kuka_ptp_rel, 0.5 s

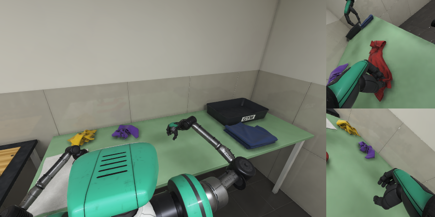R joints 66 79 -34 107 81 -62 10, 577 -353 151, 16 5 -99, 95 26 17, 34, tips 15 22 125, 21 72 125, 4 71 125, -13 72 122, -28 74 109. L joints 75 43 -54 90 96 -77 -49, 556 114 18, 1 -3 -100, -6 100 -3, 0, tips 15 -41 125, 22 -53 126, 5 -53 126, -13 -47 122, -28 -49 109. Torso joints 143. Base. Camera -184 -11 774, 84 -31 -45, -34 -94 1

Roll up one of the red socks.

R: PTP_REL {A1 -0.10, A2 0.24, A3 0.04, A4 0.14, A5 0.14, A6 0.15, A7 0.02}
R: GRIP(34.3)
L: PTP_REL {A1 5.39, A2 -3.20, A3 -3.59, A4 -0.09, A5 -5.43, A6 -5.18, A7 5.91}
